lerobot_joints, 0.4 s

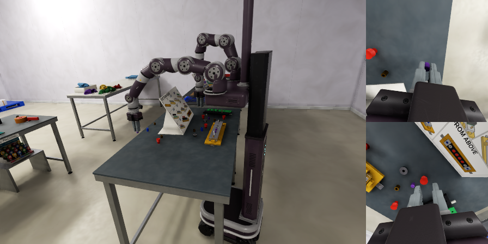R joints 1 19 50 107 -2 4 -69, 327 -192 122, 0 0 -100, 94 -34 0, 25. L joints 14 75 2 62 0 42 75, 569 317 82, 0 0 -100, 100 0 0, 12. Torso joints 866. Base. Camera -287 1172 569, 47 -81 -36, -88 -48 -7
{"right_j1.pos": 0.7, "right_j2.pos": 18.8, "right_j3.pos": 50.3, "right_j4.pos": 107.1, "right_j5.pos": -1.6, "right_j6.pos": 3.6, "right_j7.pos": -69.3, "right_grip.pos": 27, "left_j1.pos": 14.2, "left_j2.pos": 74.6, "left_j3.pos": 1.8, "left_j4.pos": 61.6, "left_j5.pos": 0.3, "left_j6.pos": 41.8, "left_j7.pos": 75.4, "left_grip.pos": 13, "t1.pos": 866.2, "forward.pos": 0.0, "left.pos": 0.0, "turn_left.pos": 0.0}

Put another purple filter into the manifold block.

{"right_j1.pos": 0.7, "right_j2.pos": 18.0, "right_j3.pos": 50.7, "right_j4.pos": 108.0, "right_j5.pos": -1.7, "right_j6.pos": 2.8, "right_j7.pos": -69.3, "right_grip.pos": 27, "left_j1.pos": 14.3, "left_j2.pos": 73.0, "left_j3.pos": 2.5, "left_j4.pos": 63.7, "left_j5.pos": 0.4, "left_j6.pos": 40.3, "left_j7.pos": 75.3, "left_grip.pos": 0, "t1.pos": 866.2, "forward.pos": -17.5, "left.pos": -2.1, "turn_left.pos": 0.7}
